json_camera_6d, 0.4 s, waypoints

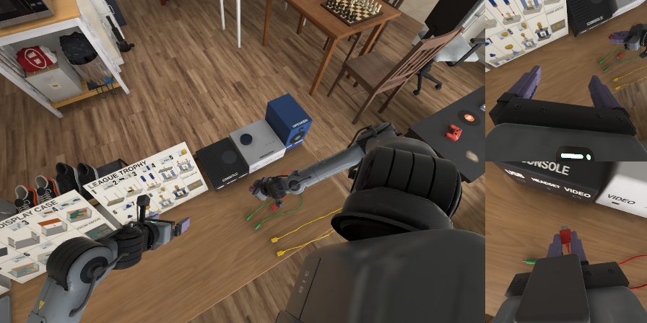R 55 135 947, -39 15 91, 56 -74 37, 20. L -230 190 624, 11 3 99, 99 8 -12, 94. Base. Camera 980, 0 -44 -90
{"right": {"position": [0.055, 0.135, 0.947], "rotation": [-0.728, -0.654, -0.207, 0.562, -0.742, 0.367], "gripper": 0.020}, "left": {"position": [-0.230, 0.190, 0.624], "rotation": [0.079, -0.997, 0.020, 0.990, 0.077, -0.116], "gripper": 0.094}, "base": [0.000, 0.000, 0.000]}

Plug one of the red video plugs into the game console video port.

{"right": {"position": [0.039, 0.129, 0.958], "rotation": [-0.545, -0.831, -0.117, 0.785, -0.554, 0.276], "gripper": 0.000}, "left": {"position": [-0.230, 0.190, 0.624], "rotation": [0.079, -0.997, 0.019, 0.990, 0.077, -0.116], "gripper": 0.094}, "base": [0.000, 0.000, 0.000]}
